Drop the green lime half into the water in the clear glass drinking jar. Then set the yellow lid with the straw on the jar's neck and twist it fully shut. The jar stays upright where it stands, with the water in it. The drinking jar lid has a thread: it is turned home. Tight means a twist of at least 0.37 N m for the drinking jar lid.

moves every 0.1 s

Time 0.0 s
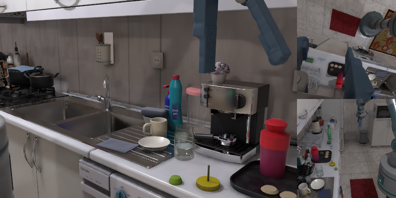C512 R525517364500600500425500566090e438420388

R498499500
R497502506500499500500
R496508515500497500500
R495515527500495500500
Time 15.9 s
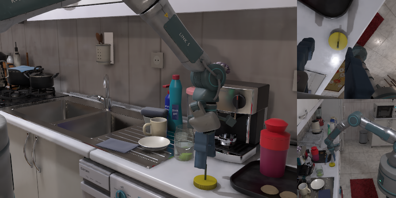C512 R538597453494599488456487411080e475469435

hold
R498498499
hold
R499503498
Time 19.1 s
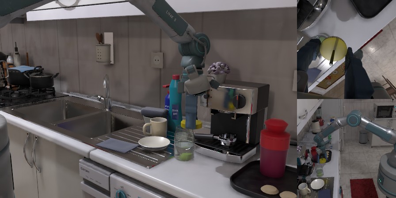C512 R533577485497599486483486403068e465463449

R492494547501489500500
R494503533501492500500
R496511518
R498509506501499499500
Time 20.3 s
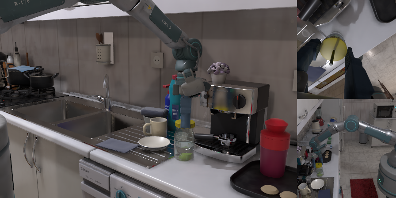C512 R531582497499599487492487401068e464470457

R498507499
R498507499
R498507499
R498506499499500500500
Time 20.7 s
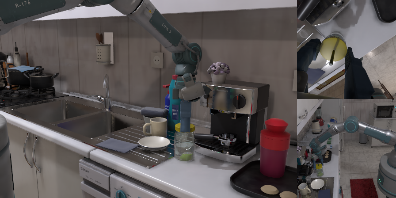C512 R531585497499599487492487401068e464472457

R498506499
R498506499498500500500
hold
hold
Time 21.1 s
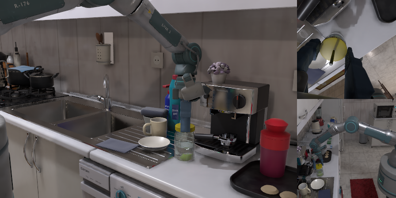C512 R531585497499599487492487401068e465473457

hold
hold
hold
hold
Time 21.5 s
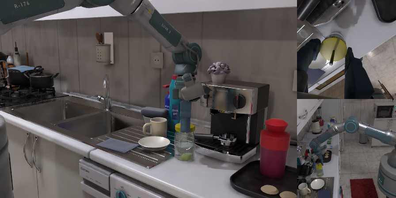C512 R531585497499599486492486401068e465473457

hold
hold
hold
hold
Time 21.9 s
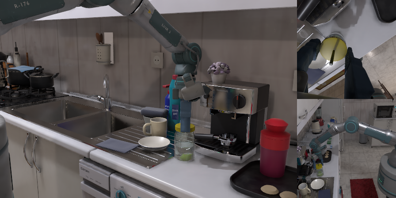C512 R531585497499599486492486401068e465473457

hold
hold
hold
hold
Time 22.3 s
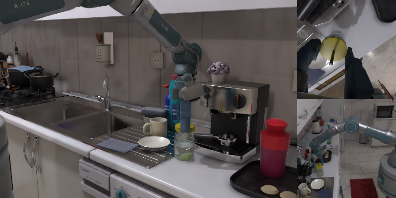C512 R531585497499599486492486401068e465473457

hold
hold
hold
hold
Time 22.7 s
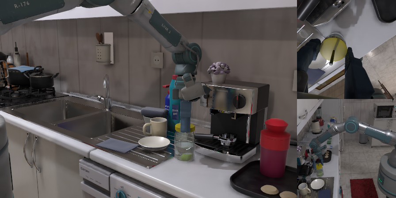C512 R531585497499599487492487401068e465473457

hold
hold
hold
hold
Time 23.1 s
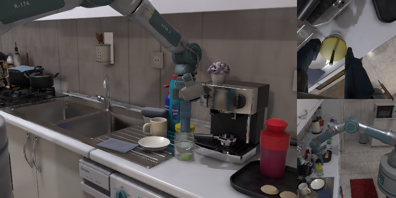C512 R531585497499599487492487401068e465473457

hold
hold
hold
hold
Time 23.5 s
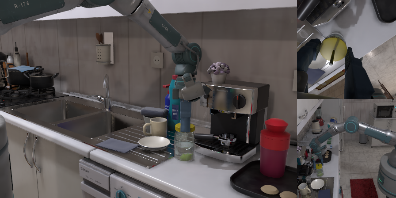C512 R531585497499599487492487401068e465473457

hold
hold
hold
hold
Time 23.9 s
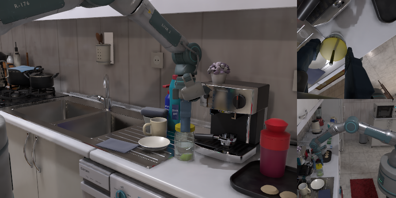C512 R531585497499599487492487401068e465473457

hold
hold
hold
hold
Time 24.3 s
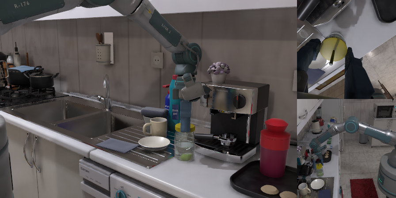C512 R531585497499599487492487401068e465473457

R495510498498508501500
R491513498497517501500
R488514499497526501500
R486514501497533502500
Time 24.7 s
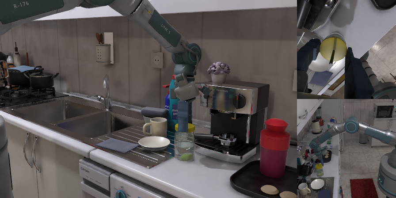C512 R529585497496599487466487407068e465473457

R485514503497537502500
R485514504497538503500
R486514506498537503500
R487513507498537503500
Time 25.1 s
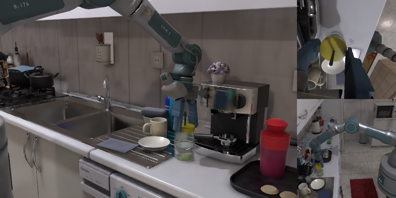C512 R525585500490599491422487438068e465474457

R488513508498537503500
R489513509499537503500
R491513510499537503500
R492513511500538504500
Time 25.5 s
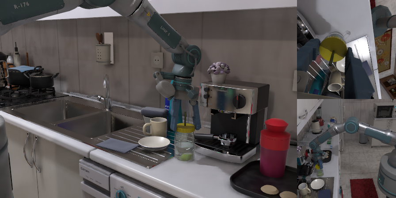C512 R523586504487599498402487488069e465474458

R494512511500537504500
R496511511500537504500
R497511511500537504500
R498511511501537503500
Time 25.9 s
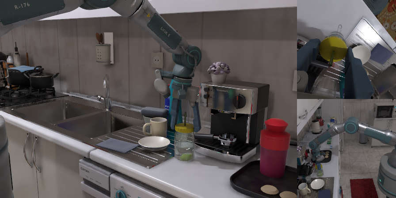C512 R524586509488599505409487540068e465474458

R500511511502537503500
R502511510502537503500
R503511509502537503500
R504511509502537502500
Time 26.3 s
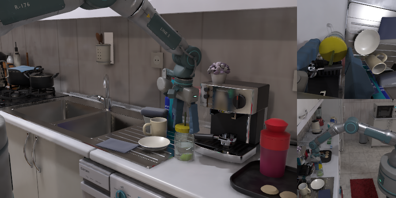C512 R527586513493599511443487581069e465474458

R505511507502538502500
R506510506503538502500
R507510505503537502500
R507510503503537501500
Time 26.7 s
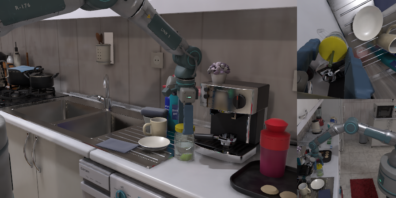C512 R531586515499599513493487599069e465475458

R508510502503538500500
R508510500504538500500
R508511499504538499500
R507512497503537499500
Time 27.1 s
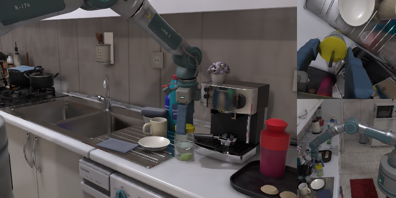C512 R536587513507599512546486588069e465475458

R507514496503537498500
R506516494503538498500
R505517492503538497500
R504518491502538497500
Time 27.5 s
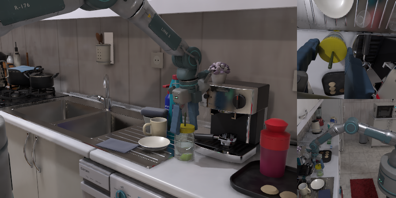C512 R540587510513599508584485552070e465475458

R503519490501538497500
R502520489501537497500
R500519490500532497500
R498518490500527497500
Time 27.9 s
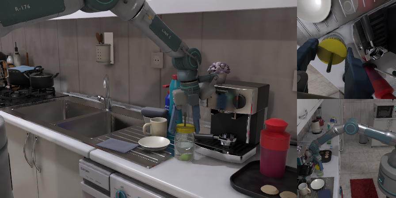C512 R541589507515599501599485507072e465476458

R498517492500522497500
R498516492499517497500
R498516494499510497500
R498516496499505497500
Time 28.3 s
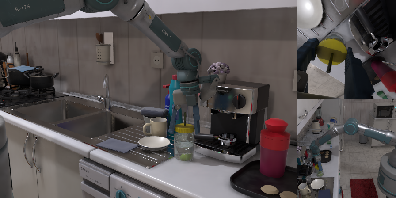C512 R541589505515599499598485489072e466476458

hold
hold
hold
hold
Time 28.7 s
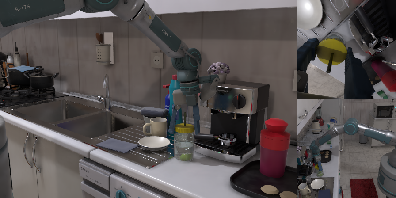C512 R541589505515599499598485488072e465476458

hold
hold
hold
hold
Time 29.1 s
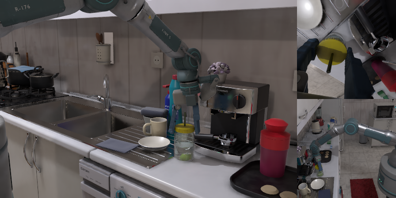C512 R541589505515599499598485488072e466476458

hold
hold
hold
hold
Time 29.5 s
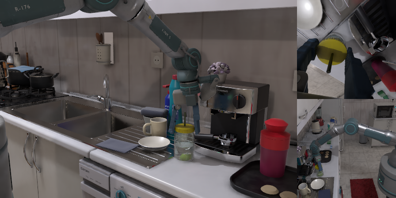C512 R541589505515599499598485488072e465476458

hold
hold
hold
hold
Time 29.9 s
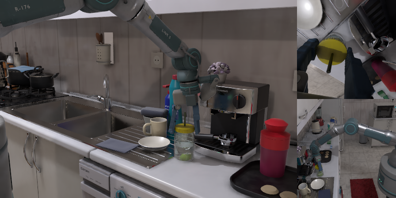C512 R541589505515599499598485488072e465476458

hold
hold
hold
hold
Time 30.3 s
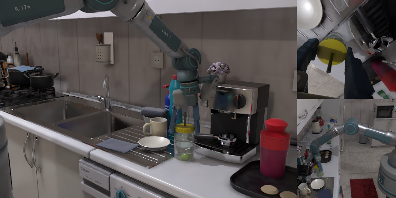C512 R541589505515599499598485488072e465476458

hold
hold
hold
hold
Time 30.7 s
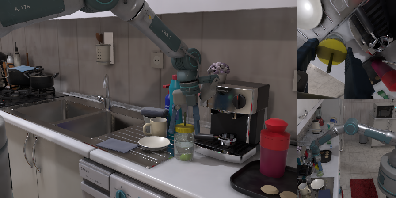C512 R541589505515599499598485488072e465476458

hold
hold
hold
hold
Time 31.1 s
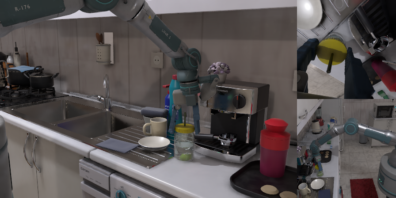C512 R541589505515599499598485488072e465476458

hold
hold
hold
hold
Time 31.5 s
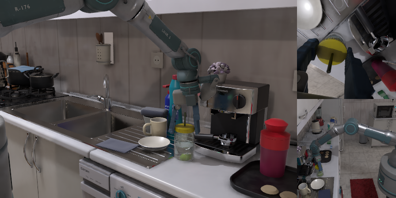C512 R541589505515599499598485488072e465476458

hold
hold
hold
hold
